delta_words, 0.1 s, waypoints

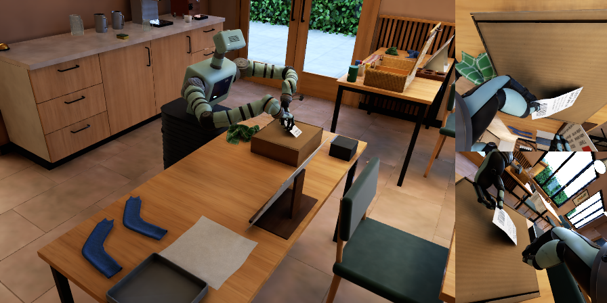R 316 806 1628, 16 98 7, 90 -18 40, 0, tips 12 36 103, 18 42 105, 3 43 105. L 330 824 1770, 8 24 -97, 51 -85 -17, 0, tips 13 -35 104, 18 -41 105, 5 -43 105. Base. Camera 968, 1 50 87, 100 -2 0

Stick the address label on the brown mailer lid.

R right 0 tipaway 0t500502499i500498499m500500500 L left 2 down 7 away 1 tipaway 3 tipleft 5t507469482i497525485m499511494 B500501500
